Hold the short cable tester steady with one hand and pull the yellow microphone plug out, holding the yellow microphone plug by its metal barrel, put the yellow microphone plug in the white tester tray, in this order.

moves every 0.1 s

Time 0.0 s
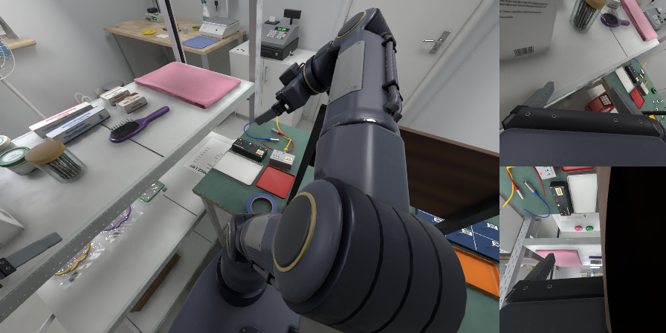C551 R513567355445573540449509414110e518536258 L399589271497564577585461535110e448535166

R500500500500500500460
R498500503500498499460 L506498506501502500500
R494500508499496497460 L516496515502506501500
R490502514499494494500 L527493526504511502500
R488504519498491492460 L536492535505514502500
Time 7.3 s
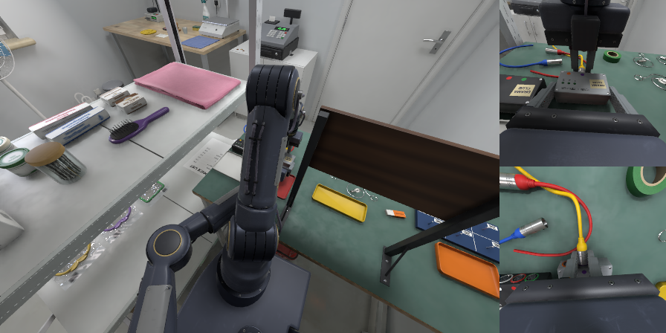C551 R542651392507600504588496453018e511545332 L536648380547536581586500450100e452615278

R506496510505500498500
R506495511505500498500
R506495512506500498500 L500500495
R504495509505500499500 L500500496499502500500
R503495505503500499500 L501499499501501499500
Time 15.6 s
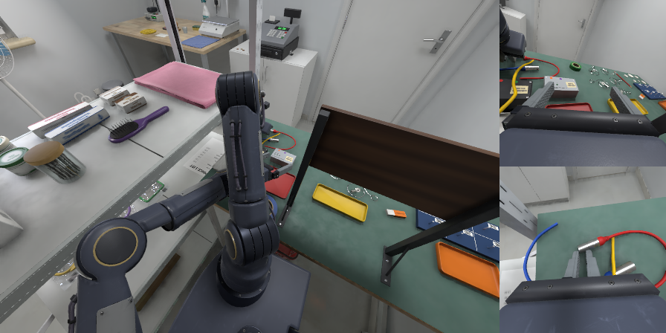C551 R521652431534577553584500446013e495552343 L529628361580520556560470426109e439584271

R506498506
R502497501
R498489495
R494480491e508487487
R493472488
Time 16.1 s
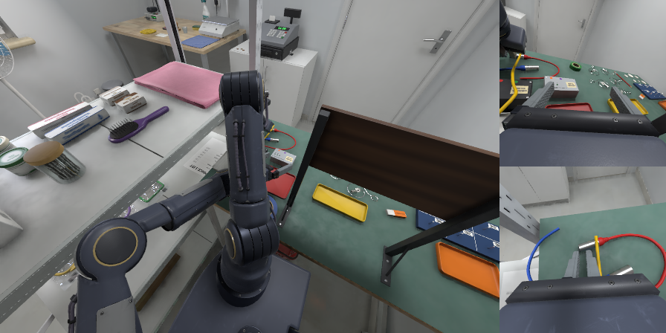C551 R521648432534577554584500446013e497550341 L529628361580520556560470426109e439584271

R494468488
R493465488
R493463489
R495469490
R497478493
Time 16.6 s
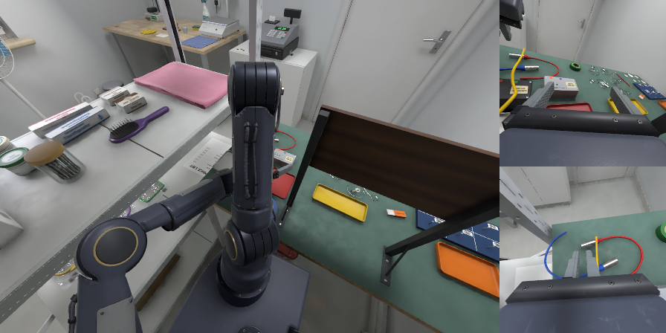C551 R518631426534577554584500446013e502542329 L529628361580520556560470426109e439584271

R498488496
R499495498
hold
hold
R501491494500499500540
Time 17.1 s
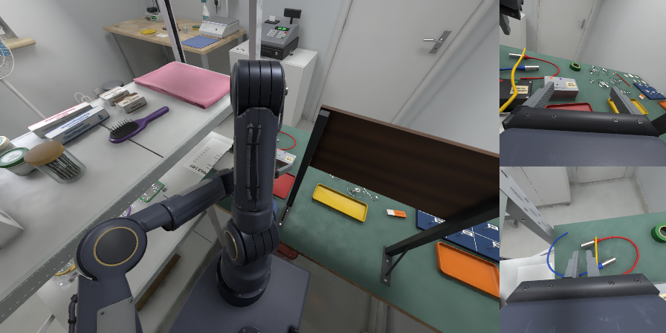C551 R517628425534577553584500446013e503541327 L529628361580520556560470426109e439584271

R500483489500499500540
R499476486500500500540
R499475486500500500540
R499478488500500500540
R500484490500500500538
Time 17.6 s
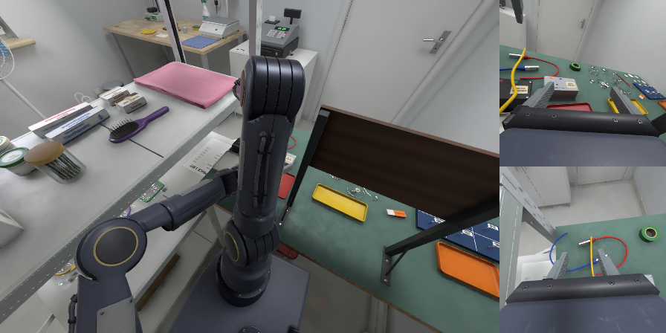C551 R517617420534577554585500447063e509537319 L529628361580520556560470426109e438584271

R500492494
hold
hold
hold
hold
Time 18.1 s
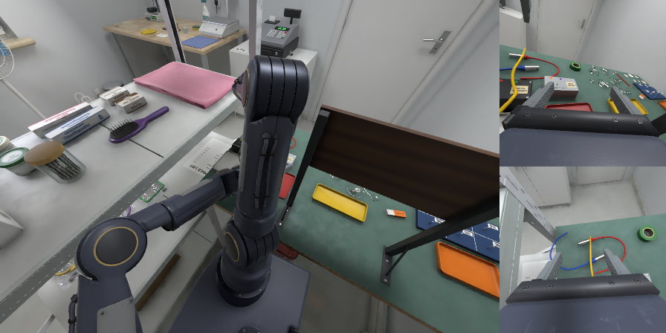C551 R517615419534577554585500447080e510536317 L529628361580520556560470426109e439584271

hold
hold
hold
hold
hold
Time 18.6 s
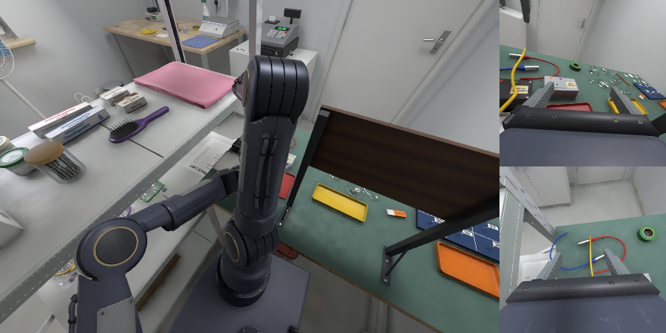C551 R517615419534577554585500447080e510536317 L529628361580520556560470426109e439584271

done
